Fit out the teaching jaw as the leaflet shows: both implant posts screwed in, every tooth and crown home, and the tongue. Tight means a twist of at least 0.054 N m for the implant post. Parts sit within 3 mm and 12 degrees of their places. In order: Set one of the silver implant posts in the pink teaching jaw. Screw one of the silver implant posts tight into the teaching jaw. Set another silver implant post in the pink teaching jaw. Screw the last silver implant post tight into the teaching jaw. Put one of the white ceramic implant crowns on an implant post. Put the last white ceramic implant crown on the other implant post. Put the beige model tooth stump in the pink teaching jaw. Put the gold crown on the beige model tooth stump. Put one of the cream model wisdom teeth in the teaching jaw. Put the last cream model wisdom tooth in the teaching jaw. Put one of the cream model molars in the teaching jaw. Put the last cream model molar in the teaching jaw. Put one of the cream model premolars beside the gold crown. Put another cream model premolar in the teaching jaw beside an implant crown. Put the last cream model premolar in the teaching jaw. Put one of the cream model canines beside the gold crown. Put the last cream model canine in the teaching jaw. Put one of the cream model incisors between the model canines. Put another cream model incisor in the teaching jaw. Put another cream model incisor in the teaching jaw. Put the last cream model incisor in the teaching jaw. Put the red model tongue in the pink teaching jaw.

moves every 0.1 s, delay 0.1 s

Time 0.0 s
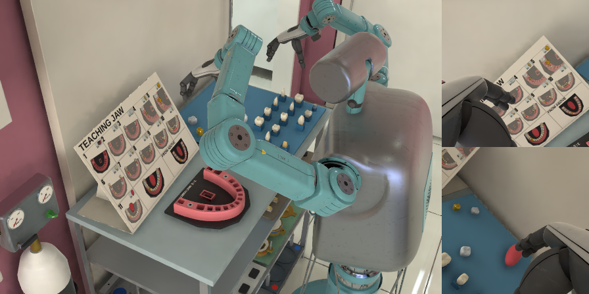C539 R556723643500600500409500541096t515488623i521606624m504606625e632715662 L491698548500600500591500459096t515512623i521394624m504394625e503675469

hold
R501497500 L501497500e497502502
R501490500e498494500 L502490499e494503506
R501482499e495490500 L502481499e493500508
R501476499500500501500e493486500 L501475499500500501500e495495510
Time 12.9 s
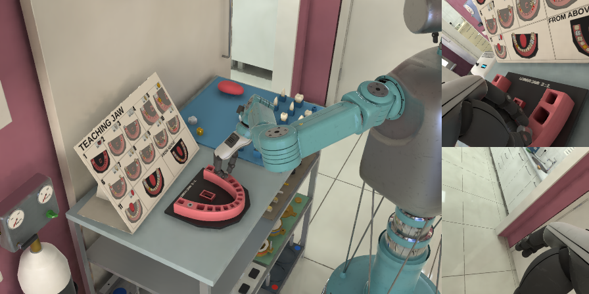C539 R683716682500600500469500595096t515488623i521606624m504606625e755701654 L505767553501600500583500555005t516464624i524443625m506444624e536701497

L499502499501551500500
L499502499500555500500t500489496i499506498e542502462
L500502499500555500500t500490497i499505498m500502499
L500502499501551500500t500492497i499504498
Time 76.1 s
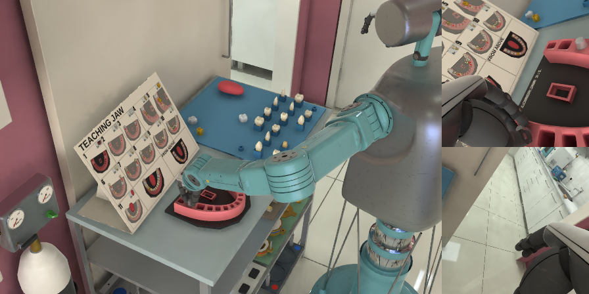C539 R636716672500600500450500586096t515488623i521606624m504606625e713702660 L479768522500600499545499411004t517463624i524444625m506443624e536686458

L498500501501540500500t496487495
L498500502500547500500
L498500502500552500500
L498499502501553500500t497485494
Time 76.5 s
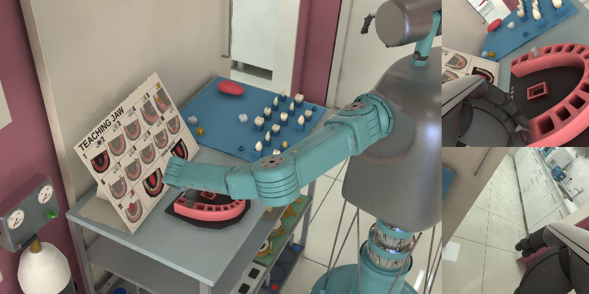C539 R636716672500600500450500586096t515488623i521606624m504606625e713702660 L479768522500600499486499401004t516463624i524444624m506443624e530694463

L499499502501554500500t497484494m500507497
L499500502500554500500i498505498m500508496
L500500503500554500500e475510545
L500500502500553500500
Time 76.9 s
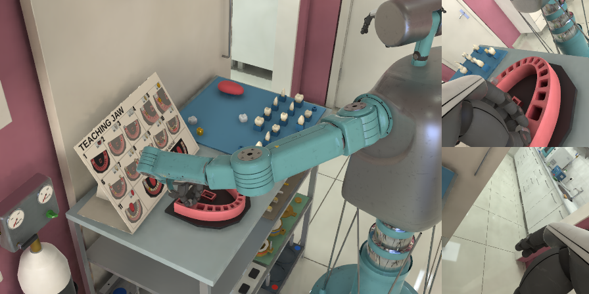C539 R636716672500600500450500586096t515488623i521606624m504606625e713702660 L479768522500600500421500439005t516463624i523444624m506442624e519701479

L500499502500549500500t498483493
L501499502500542500500t499482493i499506498m500509496
L501499502500528500500
L501499502499513500500
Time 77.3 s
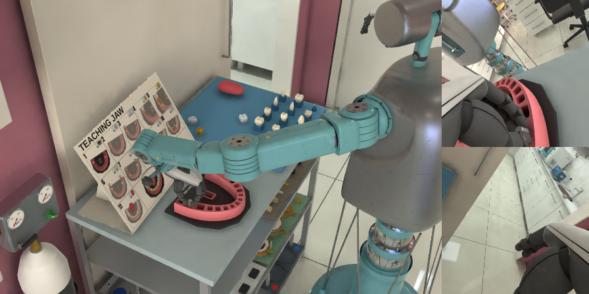C539 R636716672500600500450500586096t515488623i521606624m504606625e712702660 L479768522500600501400500500005t515463624i523445624m507442624e513703493

Li499505498m499509496
hold
Lt499484494i499504498m499508496
L501499502500499500500t500492497i500502499m500504498
L502499502501496500500t501500500i500499500m501500500
